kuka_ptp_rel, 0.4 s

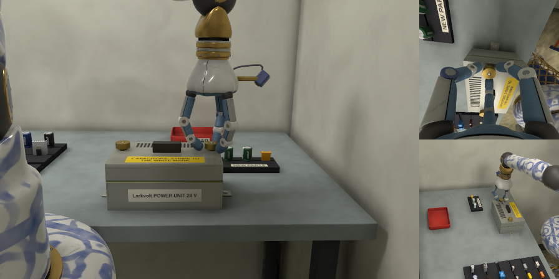R joints -40 52 -82 111 55 72 123, 460 -121 97, -1 -1 -100, -100 10 1, 30, tips 0 -23 147, 20 12 147, -20 12 147. Torso joints 467. Base. Camera -151 -278 274, 93 25 -26, 26 -97 2

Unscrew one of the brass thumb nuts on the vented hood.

PTP_REL {A1 0.14, A2 -0.32, A3 0.35, A4 -0.15, A5 -0.31, A6 -0.26, A7 -1.46}
GRIP(7.6)
SET_thumb({thumb_x 0.0, thumb_y 4.4, thumb_z 0.0})
SET_index({index_x -3.9, index_y -2.2, index_z 0.1})
SET_middle({middle_x 2.6, middle_y -1.5, middle_z 0.1})
